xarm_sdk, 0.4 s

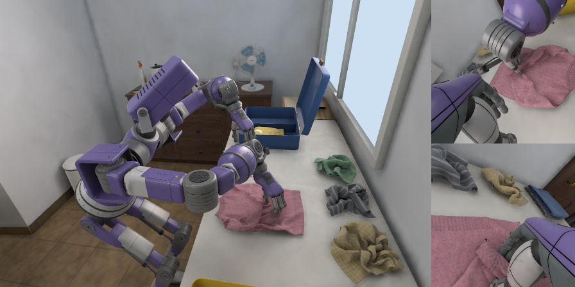R 593 -36 22, -1 0 -100, 74 -67 -1, 40, tips 15 20 124, 21 74 125, 4 75 125, -12 75 121. L 451 158 172, -12 8 -99, -81 57 14, 34, tips 15 -22 124, 21 -71 125, 4 -72 125, -12 -72 122. Base. Camera 589 -750 690, -23 84 -49, 97 22 -7
right.set_servo_cartesian([593.2, -36.0, 21.6, -179.5, 0.3, 48.0])
right.set_gripper_position(354)
right.move_thumb(14.9, 19.6, 124.0)
right.move_index(20.9, 74.5, 125.5)
right.move_middle(4.4, 74.7, 125.4)
right.move_ring(-12.4, 74.9, 121.3)
left.set_servo_cartesian([450.7, 158.2, 172.1, 171.9, -0.1, -124.9])
left.set_gripper_position(305)
left.move_thumb(15.4, -22.1, 124.4)
left.move_index(21.0, -71.4, 125.2)
left.move_middle(3.9, -71.8, 125.1)
left.move_ring(-12.4, -71.8, 121.6)
base.move(0.0, 0.0, 0.0)

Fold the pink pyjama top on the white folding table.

right.set_servo_cartesian([592.8, -36.3, 20.0, -179.5, 0.2, 48.0])
right.set_gripper_position(271)
right.move_thumb(14.9, 24.6, 124.0)
right.move_index(20.9, 69.4, 125.5)
right.move_middle(4.4, 69.7, 125.4)
right.move_ring(-12.4, 70.9, 121.3)
left.set_servo_cartesian([450.6, 158.4, 172.1, 171.9, -0.2, -124.9])
left.set_gripper_position(307)
left.move_thumb(15.3, -21.7, 124.4)
left.move_index(21.1, -71.7, 125.8)
left.move_middle(4.0, -72.6, 125.1)
left.move_ring(-12.3, -71.7, 121.4)
base.move(0.0, 0.1, 0.0)
